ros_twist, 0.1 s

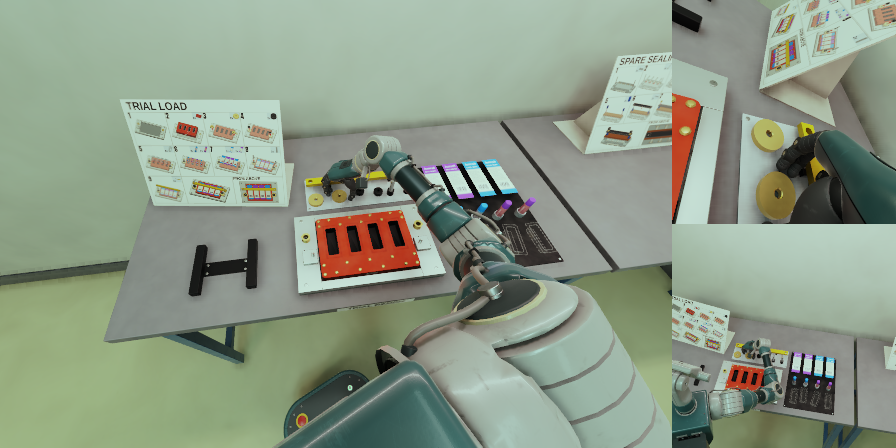R 579 -319 898, 0 1 -100, 78 63 0, 55, tips 15 11 124, 24 81 126, 6 82 125, -10 40 66, -22 39 60. Base. Head -30 56. Camera 114 -40 1541, 48 -28 -83, -50 -87 0

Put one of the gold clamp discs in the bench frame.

twist: {linear: {x: 0.000, y: 0.000, z: 0.000}, angular: {x: 0.00, y: 0.00, z: 0.00}}
gripper: {position: 0.041}
thumb: {thumb_x: 0.000, thumb_y: 0.000, thumb_z: 0.000}
index: {index_x: 0.000, index_y: 0.000, index_z: 0.000}
middle: {middle_x: 0.000, middle_y: 0.009, middle_z: 0.000}
ring: {ring_x: 0.000, ring_y: 0.000, ring_z: 0.000}
little: {little_x: 0.000, little_y: 0.000, little_z: 0.000}
cmd_vel: {linear: {x: 0.000, y: 0.000}, angular: {z: 0.00}}
head: {pan: 0.00, tilt: 0.00}
